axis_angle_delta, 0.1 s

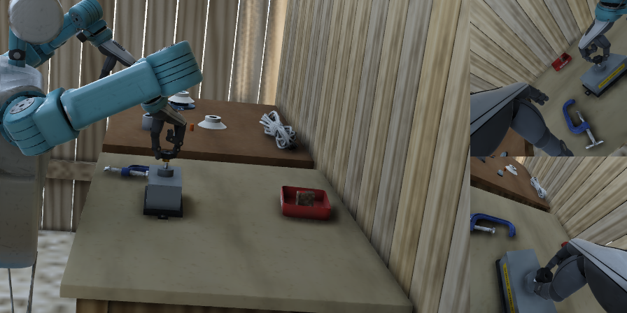R 461 -48 1012, 0 0 -100, 97 22 0, 18, tips 16 23 124, 15 66 126, 7 45 62. L 419 209 1114, 0 0 -100, -93 36 0, 96, tips 15 13 123, 21 -105 124, 4 -106 126. Camera -271 -1765 1511, 46 85 -25, 89 -44 11

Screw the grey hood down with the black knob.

right position: 0.2 0.1 -0.2; rotation: -0.20 -0.98 0.00 0.5; gripper: 0.3; thumb: 0.1 1.1 -0.2; index: 0.1 -1.1 -0.3; middle: 0.0 0.0 0.0
left position: 0.0 0.0 0.0; thumb: 0.0 0.0 0.0; index: 0.0 0.0 0.0; middle: 0.0 0.0 0.0
